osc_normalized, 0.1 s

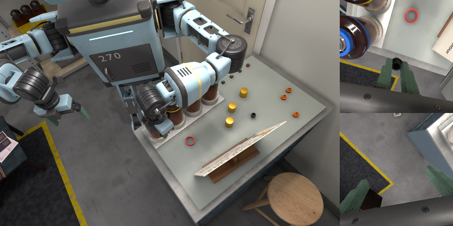R 379 -197 286, 0 0 -100, 0 100 0, 110. L 458 128 211, 0 0 -100, 83 56 0, 17. Base. Camera 811 207 910, -53 -5 -85, 13 98 -14

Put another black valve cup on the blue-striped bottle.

[0.000, 0.000, 0.000, 0.000, 0.000, 0.000, -1.00, -0.096, -0.041, 0.087, -0.001, 0.003, 0.077, 1.00, 0.000, 0.000, 0.000]
